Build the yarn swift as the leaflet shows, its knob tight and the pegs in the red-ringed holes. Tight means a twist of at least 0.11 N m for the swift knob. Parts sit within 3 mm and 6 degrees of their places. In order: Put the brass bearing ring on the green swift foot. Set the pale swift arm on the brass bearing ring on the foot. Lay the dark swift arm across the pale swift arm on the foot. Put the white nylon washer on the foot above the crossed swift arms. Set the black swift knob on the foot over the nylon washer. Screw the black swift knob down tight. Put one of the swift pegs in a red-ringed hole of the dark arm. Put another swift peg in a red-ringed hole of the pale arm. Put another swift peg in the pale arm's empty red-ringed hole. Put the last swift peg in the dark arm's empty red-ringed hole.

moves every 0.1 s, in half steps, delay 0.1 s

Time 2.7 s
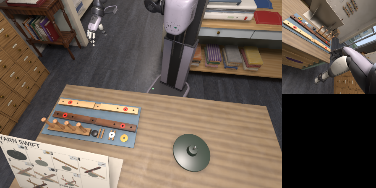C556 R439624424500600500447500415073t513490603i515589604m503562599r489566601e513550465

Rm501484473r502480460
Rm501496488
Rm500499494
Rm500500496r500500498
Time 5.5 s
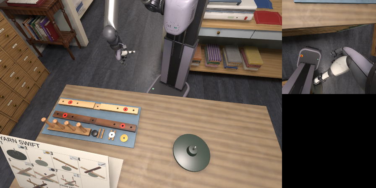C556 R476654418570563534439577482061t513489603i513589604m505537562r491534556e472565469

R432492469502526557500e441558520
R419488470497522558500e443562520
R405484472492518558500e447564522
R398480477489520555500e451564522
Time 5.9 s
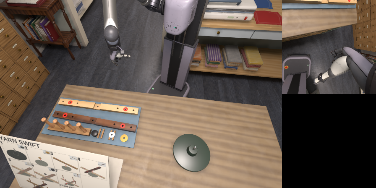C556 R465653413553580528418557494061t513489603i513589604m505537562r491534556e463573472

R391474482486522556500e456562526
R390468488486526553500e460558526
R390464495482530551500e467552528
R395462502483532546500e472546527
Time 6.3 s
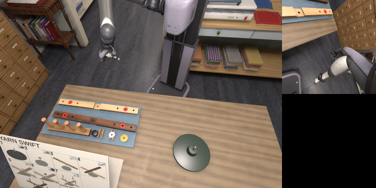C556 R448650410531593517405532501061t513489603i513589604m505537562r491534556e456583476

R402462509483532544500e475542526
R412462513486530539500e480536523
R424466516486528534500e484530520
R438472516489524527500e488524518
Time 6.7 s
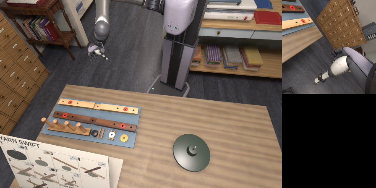C556 R432645410512599506402511516061t513489603i513589604m505537562r491534556e451590480

R454478515491520520500e491518513
R471484511494514515500e494512508
R484488506e497508505
hold
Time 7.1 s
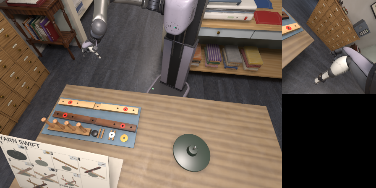C556 R424642412501600500403501525061t513489603i513589604m505537562r491534556e450593482

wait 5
R504498501
hold
R504496501
R504496501
hold
hold
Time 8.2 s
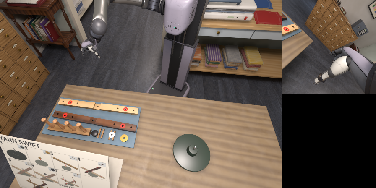C556 R424641413500600500404500526061t513489603i513589604m505537562r491534556e450593482

hold
B501500502
B507501511
B517503525
B527504541
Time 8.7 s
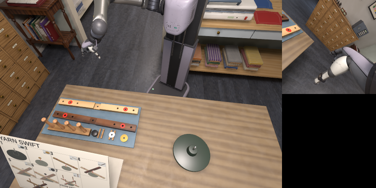C556 R425641409500600500403500524061t513489603i513589604m505537562r491534556e449593480

B535506554
B542508564
B547509571
B549510576
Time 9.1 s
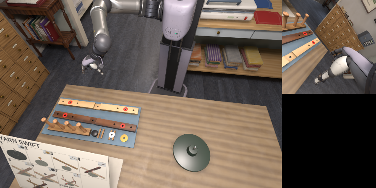C556 R436641369500600500400500506061t513489603i513589604m505537562r491534556e447593442

B549510577
B547510573
B542508566
B536507557
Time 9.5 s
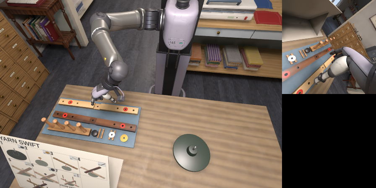C556 R458641326500600500401500485061t513489603i513589604m505537562r491534556e453593401

B529505545
B520503531
B509501515
hold
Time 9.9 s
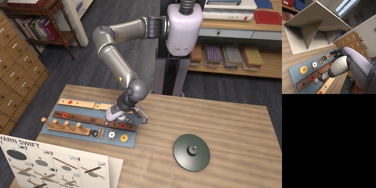C556 R471641309500600500403500476061t513489603i513589604m505537562r491534556e458593385

hold
hold
hold
hold
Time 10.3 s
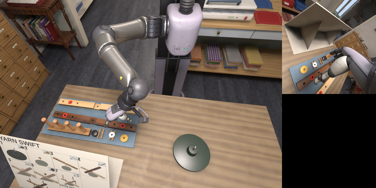C556 R471641310500600500403500476061t513489603i513589604m505537562r491534556e459593384

hold
hold
R503520502t500502501i500498501
R502548501t500508501i500491500
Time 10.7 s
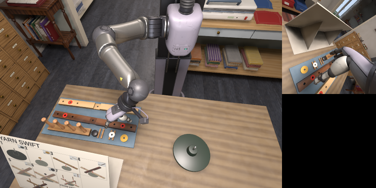C556 R471641310500600500403500476060t513490603i513589604m505537562r491534556e459593384

R503584499t500512496i500489496
R503610499t500512494i500488491
R503626502i500490487e500546486
R503630502i500497494e502554482
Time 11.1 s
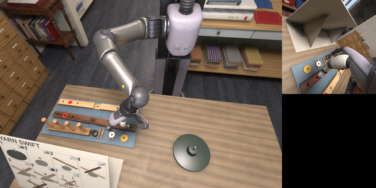C556 R471653310500600500403500476037t515506603i513574599m505537562r491534556e459596382

R503618502i500497495
R503602502t499496490
R503578502t499499489
R502556501t499501492
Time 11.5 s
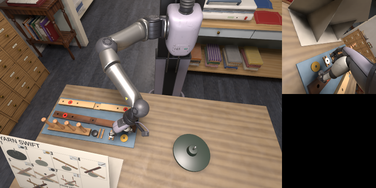C556 R471671310500600500403500476034t513506598i513569592m505537562r491534556e460604380

R502532501t500501497
Rt500503500i500496499m500500499r500500499
Rt500501499i500501500m501500500
Rt500501497i500501500m500500501
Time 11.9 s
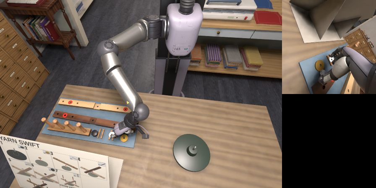C556 R471677310500600500403500476031t513508594i513567591m505537562r491534555e461606378

Rm500500501
Rt500500499r500500501
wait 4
R501516503
R499536504
R499552504
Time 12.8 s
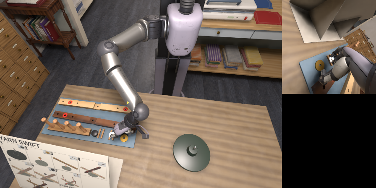C556 R471678310500600500403500476032t513509591i513569591m505537563r491534556e461607378

R501556503
R502552504
R503542502e503526495
R503528502e504520498
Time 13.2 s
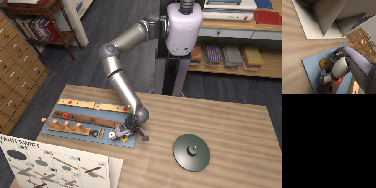C556 R471685310500600500403500476032t513509591i513569591m505537563r491534556e462609377

hold
R501508503
R501508503500500500500t500503499i500496500
Rt500504499i500495500
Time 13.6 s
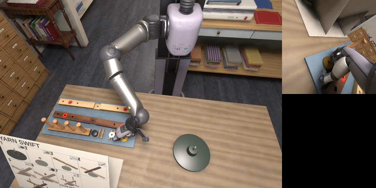C556 R471688310500600500403500476031t513509591i513569591m505537563r491534556e462612377

hold
R499506502t501505500i501495500
hold
Ri500496501
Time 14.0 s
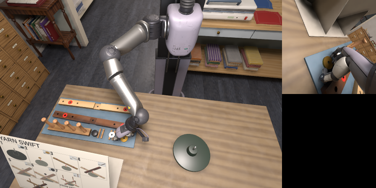C556 R471688310500600499403500476025t513513590i513565591m505537563r491534556e462612377

Rt501503500i500496501
Rt501502500i500500501
Rt500502500i500497500m500500499r500500499
Rt500507499i501493498m500500497r500500497
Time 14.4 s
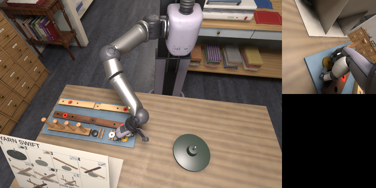C556 R471688310500600499403500476022t513515590i514562591m505537563r491534556e462612377

Rt501511498i502489497
Rm500500497
Rt501512497i502487496m500500497r500500498
Rr500500498
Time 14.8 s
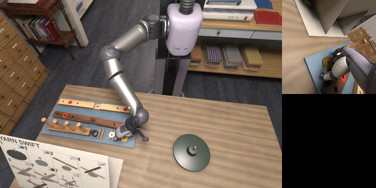C556 R471688310500600499403500476020t514516590i514561591m505537559r491534553e462612377

Rm500500497r500500498
Rr500500498
hold
R502504501m500500498r500501498
R502496501
R502486501
